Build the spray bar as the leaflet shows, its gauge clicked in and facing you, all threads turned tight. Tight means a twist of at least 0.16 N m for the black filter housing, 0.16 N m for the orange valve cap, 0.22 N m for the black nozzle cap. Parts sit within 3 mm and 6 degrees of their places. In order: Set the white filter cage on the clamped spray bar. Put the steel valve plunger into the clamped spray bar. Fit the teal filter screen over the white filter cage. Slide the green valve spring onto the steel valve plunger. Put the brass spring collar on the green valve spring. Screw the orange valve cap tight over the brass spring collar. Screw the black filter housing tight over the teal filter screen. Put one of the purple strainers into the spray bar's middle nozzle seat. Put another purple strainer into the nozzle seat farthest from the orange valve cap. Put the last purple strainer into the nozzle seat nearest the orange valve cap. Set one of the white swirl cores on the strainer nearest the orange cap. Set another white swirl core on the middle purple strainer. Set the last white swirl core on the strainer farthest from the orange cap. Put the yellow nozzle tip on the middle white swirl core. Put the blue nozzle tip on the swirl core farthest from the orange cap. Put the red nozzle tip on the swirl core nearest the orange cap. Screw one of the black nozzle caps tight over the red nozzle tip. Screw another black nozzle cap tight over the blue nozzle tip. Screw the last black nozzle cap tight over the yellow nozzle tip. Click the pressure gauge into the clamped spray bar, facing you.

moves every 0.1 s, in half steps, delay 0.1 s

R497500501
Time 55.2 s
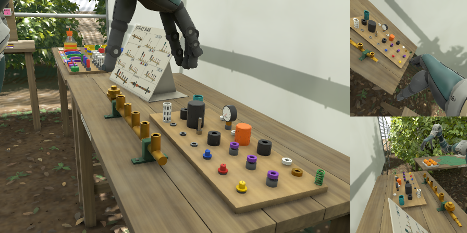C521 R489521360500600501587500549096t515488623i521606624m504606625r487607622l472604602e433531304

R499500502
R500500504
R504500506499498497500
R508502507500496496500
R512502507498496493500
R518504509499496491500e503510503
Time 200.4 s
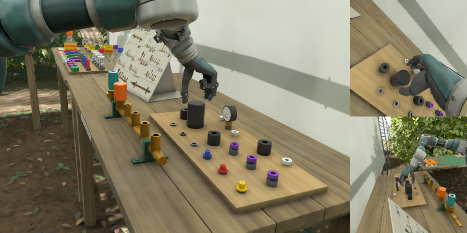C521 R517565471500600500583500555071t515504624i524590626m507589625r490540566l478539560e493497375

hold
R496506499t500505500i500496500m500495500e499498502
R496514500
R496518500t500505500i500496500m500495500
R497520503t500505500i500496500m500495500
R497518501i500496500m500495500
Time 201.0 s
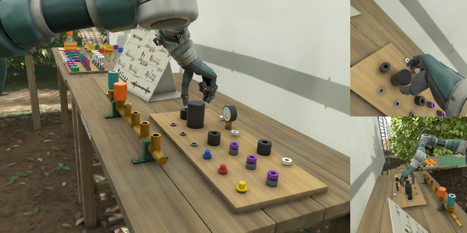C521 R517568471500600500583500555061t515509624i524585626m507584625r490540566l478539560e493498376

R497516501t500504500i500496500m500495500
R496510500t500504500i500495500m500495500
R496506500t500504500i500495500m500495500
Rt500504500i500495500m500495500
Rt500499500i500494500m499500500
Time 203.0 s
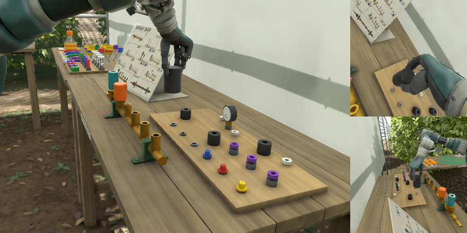C521 R493545483500600500551500586045t515515624i524575626m506575625r490541557l479541552e490485380

R407462549499468502500
R406466550500468500500r500501499
R405468550500468500500e491482552
R405474550502470501500e488482555
R405478550502470501500
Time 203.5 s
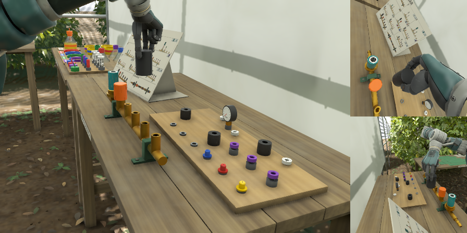C521 R469535495500600500525500597045t515515624i524575626m506575625r490543556l478542551e487480393

R407488549500468500500
R415496545500468500500
R435510536500470500500
R456518522500472500500
R478520509499480502500
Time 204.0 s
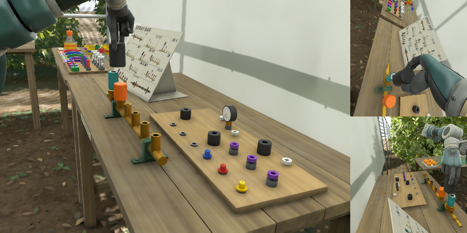C521 R449535505501600500498500600045t515515624i524575626m506575625r490543556l478542551e485482406

R490514503
R497508501
hold
hold
hold
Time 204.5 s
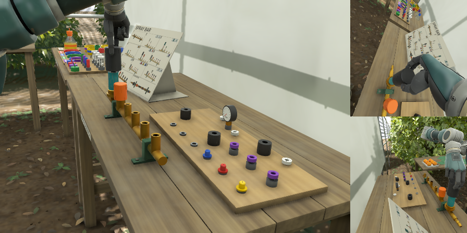C521 R447537506500600500492500600045t515515624i524575626m506575625r490543556l478542551e486484407

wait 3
R497502501
R497504501
R496508499
R496510499
R497512501
R497512501
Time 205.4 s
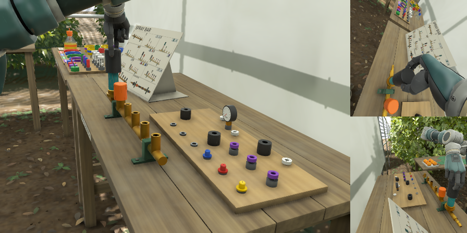C521 R447539506500600500492500600045t515515624i524575626m506575625r490543556l478542551e486485407

R497512501
R497510501
R496510500
R496512500
R497512501
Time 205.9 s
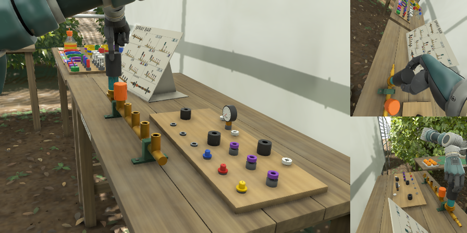C521 R447543506500600500492500600045t515515624i524575626m506575625r490543556l478542551e487486407

R497510501e500500500
R497510501
R496510500
R497512501
R497510501t502515498i500492499m499492498
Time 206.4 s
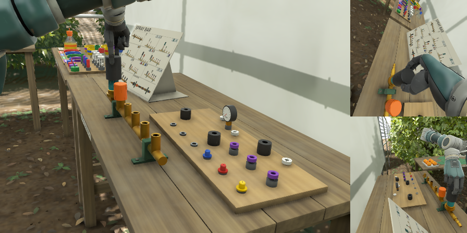C521 R447546506500600500492500600045t515515624i524575626m506575625r490543556l478542551e487487408

R497510501
R497510501
R497512501
R498512499
R496512499
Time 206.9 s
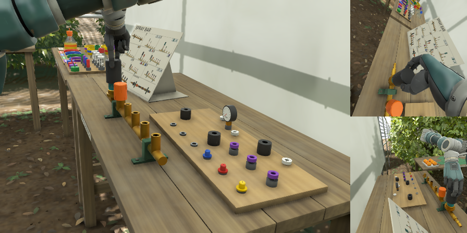C521 R448549506500600500492500600045t516515624i524575626m505575625r490543556l478542551e487488408

R497510501
R497510501
R497510501
R497510501
R497510501
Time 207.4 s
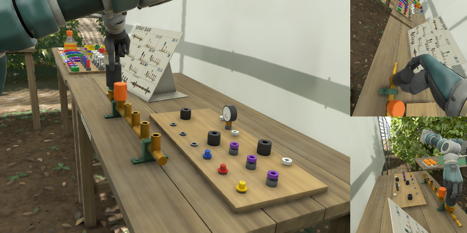C521 R448552506500600500492500600045t516515624i524575626m505575625r490543556l478542551e488490409

R497512501
R496512500
R496512500
R496512500t500516498
R497512501
